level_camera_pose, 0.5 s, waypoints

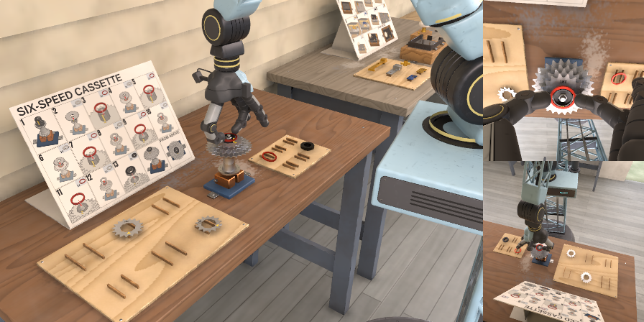R -33 556 1098, 0 100 0, 62 0 79, 35, tips 0 -31 158, 30 114 166, 0 27 160, -30 113 166. Camera 693, 0 50 87, 100 0 0
R492639525500600500562500579035t500500500i500500500m500500500r500500500

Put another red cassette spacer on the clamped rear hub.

R492640525500600500562500579031t500501500m500498500
